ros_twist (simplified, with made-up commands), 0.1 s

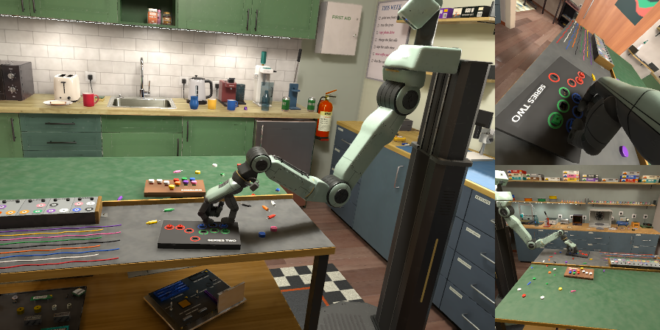R 683 224 26, -2 1 -100, 100 2 -2, 10, tips 22 37 125, 23 79 131, 8 52 89, -13 49 79. Base. Camera 613 1391 630, -1 -95 -31, -100 -1 7

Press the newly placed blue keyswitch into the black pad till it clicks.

twist: {linear: {x: 0.007, y: -0.028, z: 0.140}, angular: {x: -0.02, y: -0.03, z: -0.06}}
gripper: {position: 0.017}
thumb: {thumb_x: 0.001, thumb_y: -0.016, thumb_z: 0.013}
index: {index_x: 0.000, index_y: 0.000, index_z: 0.000}
middle: {middle_x: 0.000, middle_y: 0.000, middle_z: 0.000}
ring: {ring_x: 0.000, ring_y: 0.000, ring_z: 0.000}
cmd_vel: {linear: {x: 0.000, y: 0.000}, angular: {z: 0.00}}
